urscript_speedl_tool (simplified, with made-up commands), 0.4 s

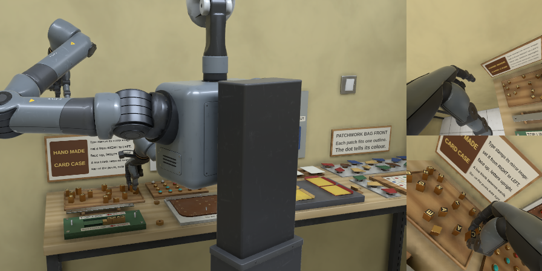R -264 521 1558, -2 100 2, -44 -2 90, 4, tips 15 31 123, 25 59 125, 6 44 69, -13 40 61. L -456 164 1371, 0 100 0, 62 0 -78, 71, tips 17 13 122, 29 -105 124, 6 -44 75, -13 -40 67. Base. Camera 578, 0 21 98, 100 0 0

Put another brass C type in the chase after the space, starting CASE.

right: speedl(in_tool([0.125, -0.157, -0.058, -0.09, 0.01, 0.31]), a=5)
right: rq_move(255)
right: set_thumb([0.002, 0.000, 0.002])
right: set_index([0.000, 0.000, 0.000])
right: set_middle([0.000, 0.000, -0.008])
right: set_ring([0.000, 0.003, -0.006])
left: speedl(in_tool([0.000, 0.000, 0.000, 0.00, 0.00, 0.00]), a=5)
left: rq_move(67)
left: set_thumb([0.000, 0.000, 0.000])
left: set_index([0.000, 0.000, 0.000])
left: set_middle([0.000, 0.000, 0.000])
left: set_ring([0.000, 0.000, 0.000])
set_base([0.000, 0.000, 0.000])
